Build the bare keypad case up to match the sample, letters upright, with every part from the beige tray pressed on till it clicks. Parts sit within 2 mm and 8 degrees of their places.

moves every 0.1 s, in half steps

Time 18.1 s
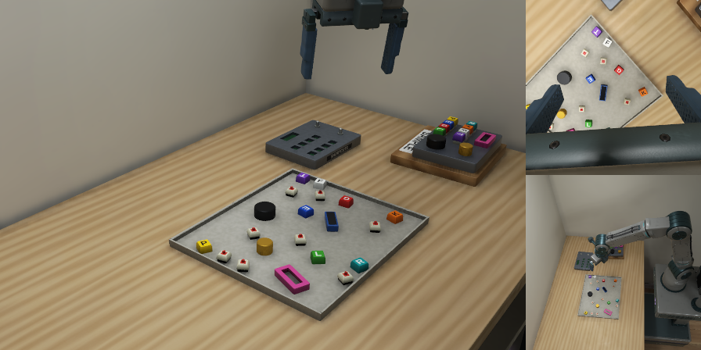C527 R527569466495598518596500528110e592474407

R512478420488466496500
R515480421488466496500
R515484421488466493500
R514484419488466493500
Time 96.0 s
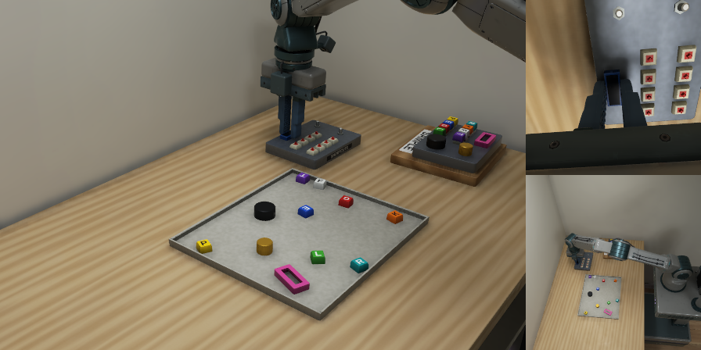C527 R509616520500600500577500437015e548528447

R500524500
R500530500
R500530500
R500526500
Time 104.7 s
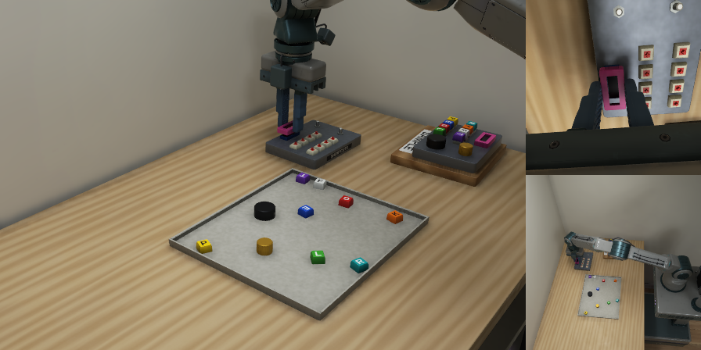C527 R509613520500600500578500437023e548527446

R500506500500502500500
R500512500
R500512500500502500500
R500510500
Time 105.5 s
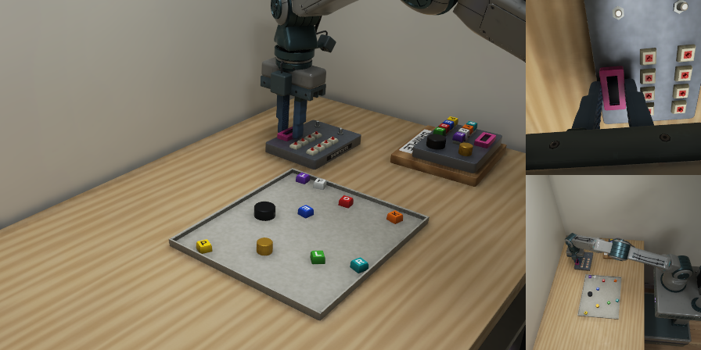C527 R509616520499600500577501436023e548529447

hold
R502526499
R502512499
R502496499
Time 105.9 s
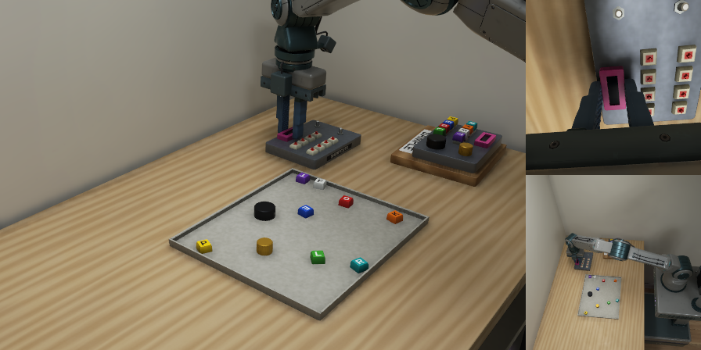C527 R509616520499600500577501436023e548529447

R502494499
hold
hold
R502492499500500500510
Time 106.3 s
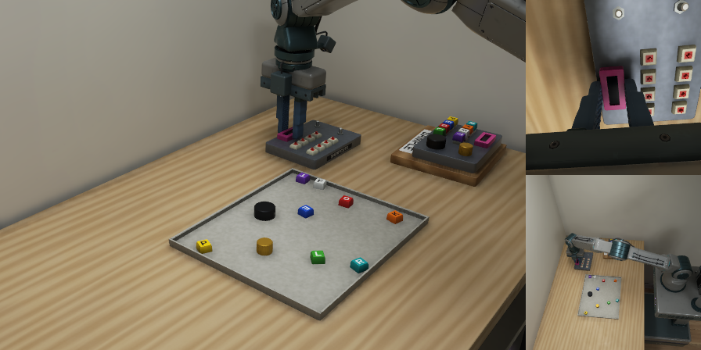C527 R509616520499600500577501436025e548528447

R502492499500500500507
R499496498499500498500
hold
R500502500
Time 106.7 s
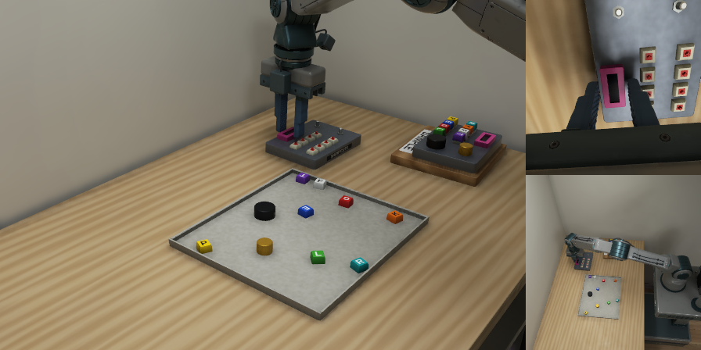C527 R509616520500600500577500436030e548528447

hold
R500500500
hold
hold
R498478494500494500500
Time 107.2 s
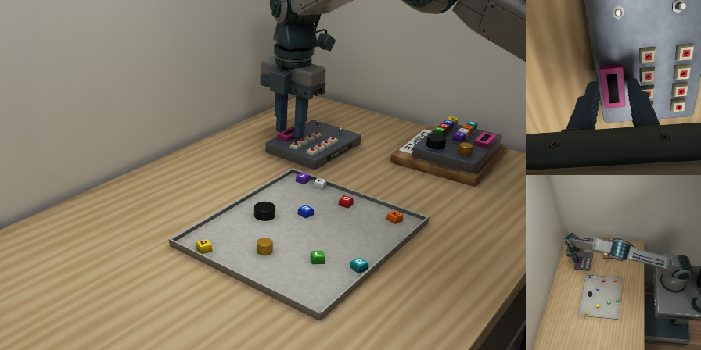C527 R509615519500600500577500436030e548528447

R496460483500488500512
R494460461500478500500
R491478439500470500500
R486492428500464500500e493458445
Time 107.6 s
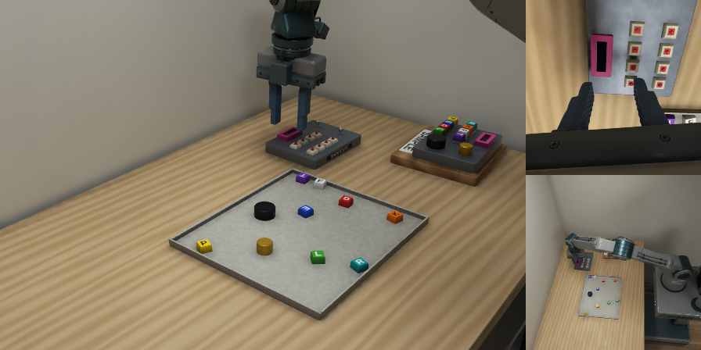C527 R508609510500600500587500451042e548520441

R487496425500464500500
R488500427500464500500
R488500427500464500500
R488498427500464500500
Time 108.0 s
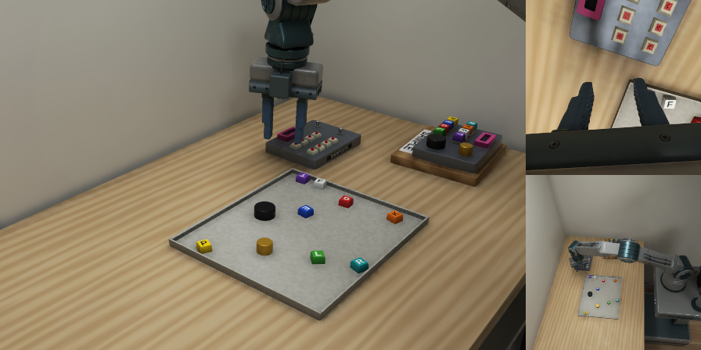C527 R505609495500600500597500476042e548512430

R486498428500462500500
R488500427499462498500
R488500427499464498500
R487500425500464500500
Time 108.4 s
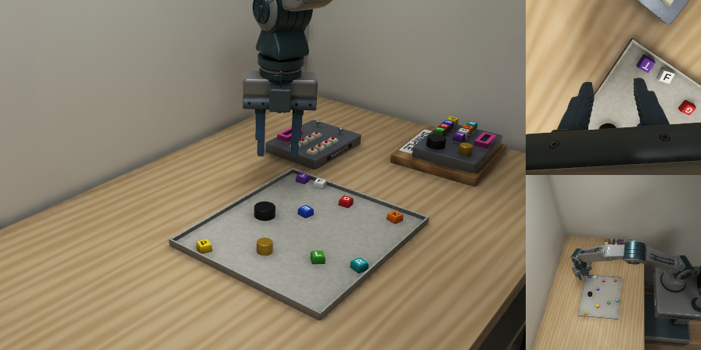C527 R503609479500600500600500502042e549506422

R487500425500464500500
R487500425500464500500
R486500428500464500500
R487502429500464500500
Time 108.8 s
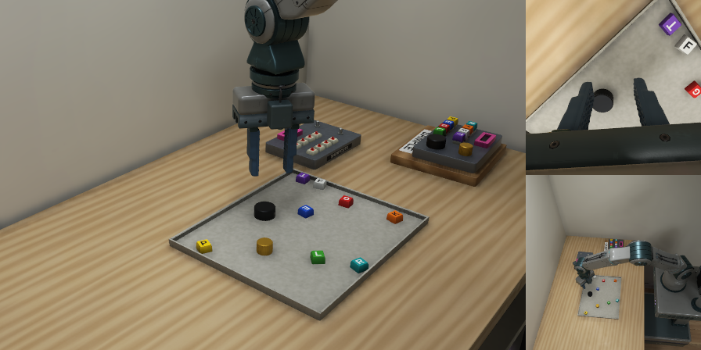C527 R500609464500600500596500529042e552501415

R488506434499466498500
R493516452499474498500
R496522472500482500500
R500516488500490500500
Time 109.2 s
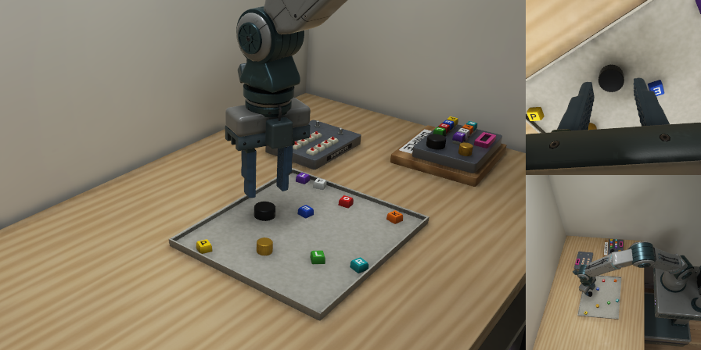C527 R499612455500600500589500545042e552500411

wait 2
R500500500
R500502500
R499516498
R499528498e486516500
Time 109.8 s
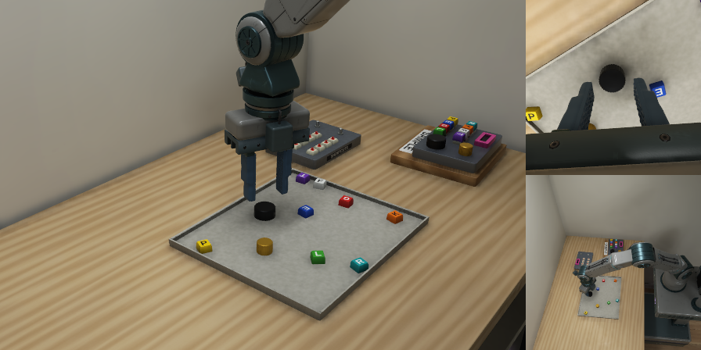C527 R499613455500600500589500546042e551500411

R499534498e484520501
R497532499e488516503
R500522500e492512505
R500514500e495506503
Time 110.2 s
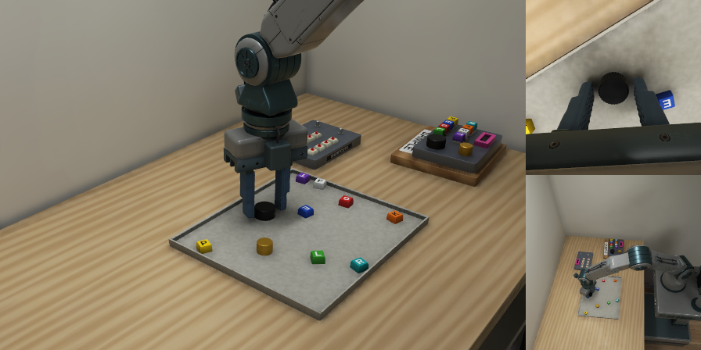C527 R498620454500600500589500546042e548504412

Re498502501
hold
hold
R501500502498500501460
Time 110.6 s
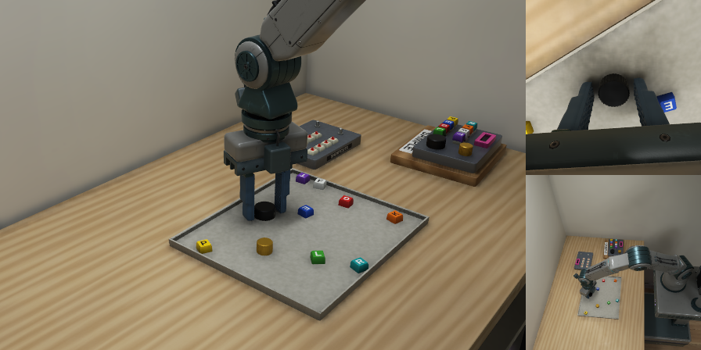C527 R498620454500600500589500546042e548504412

R501500502498500501460
R500500500500500500469
hold
hold
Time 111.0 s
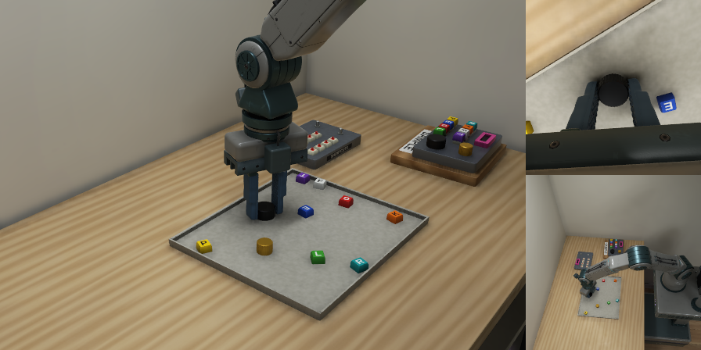C527 R498621454500600500589500546031e548504412

hold
R502474503500498500500
R505448511500496500500
R520438537500492500500
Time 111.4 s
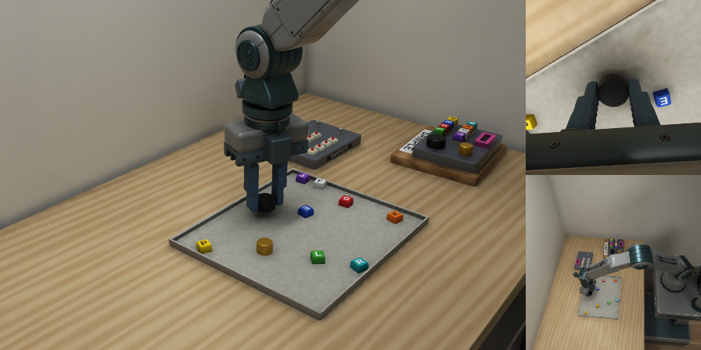C527 R499615455500600500588500547031e550502412

R536448565500488500500
R545466587500484500500
R549484597500484500500
R550498599500484500500e513508556
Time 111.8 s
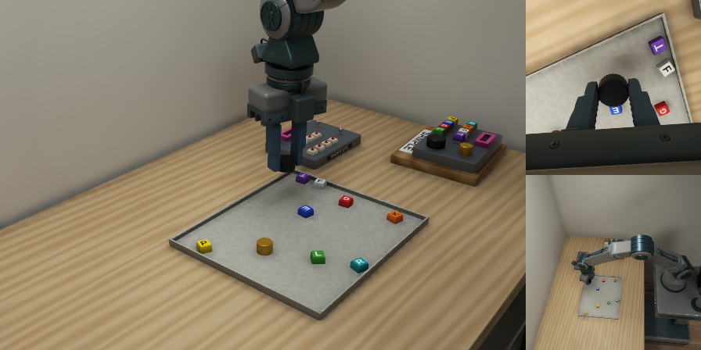C527 R507608472500600500583500556031e556498421

R551502600500484500500e513512556
R551500600500484500500
R553500599500484500500
R553500599500484500500
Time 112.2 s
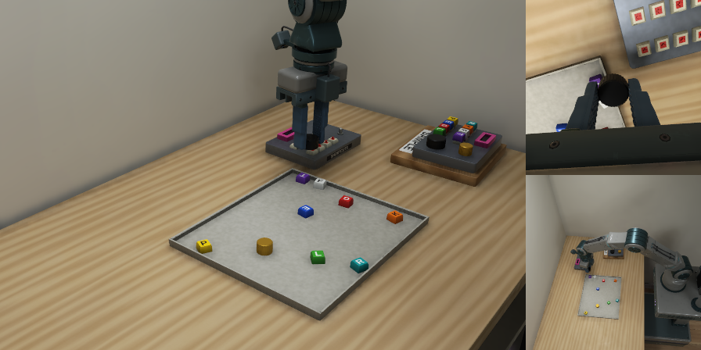C527 R518608493500600499576500565031e559501433

R552500598501484502500
R549500597501484502500
R548500595503486501500
R544504586502488499500
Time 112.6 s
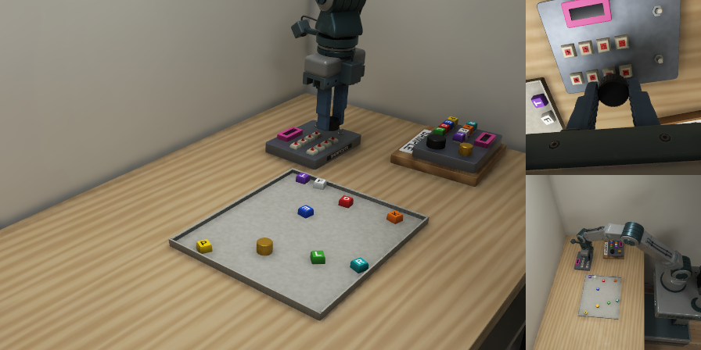C527 R528608513500600500568500573031e564506446

R538510569500488500500
R524520544500492500500
R511524521500494500500
R502518506
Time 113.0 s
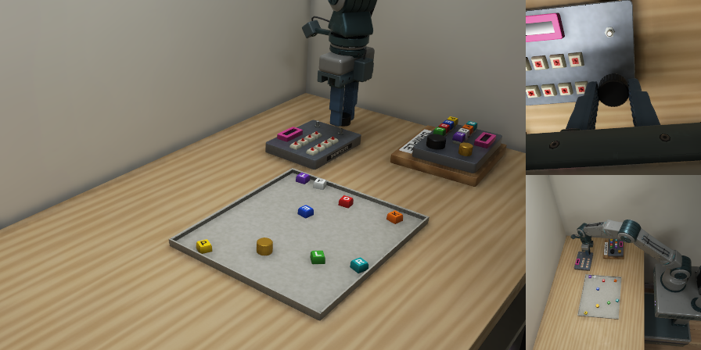C527 R533612523500600500563500577031e566511454

hold
hold
hold
R500504500
